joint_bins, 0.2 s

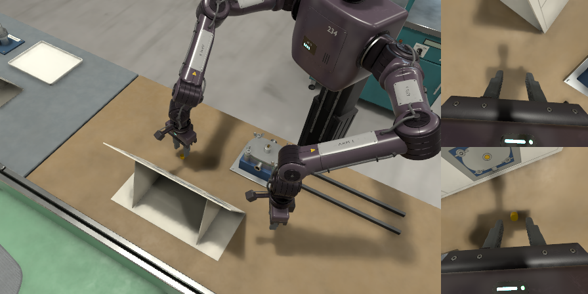R joints 93 10 -126 60 -59 19 -47, 590 -110 51, 0 0 -100, 21 -98 0, 40. L joints 104 48 -127 92 -63 9 -84, 505 299 91, 0 0 -100, -60 -80 1, 40. Torso joints 862. Base. Camera 971 598 1088, -38 -49 -78, -82 56 5

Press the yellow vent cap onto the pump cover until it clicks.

125 127 127 125 130 127 127 93 128 128 128 128 128 128 128 94 128 128 128 128
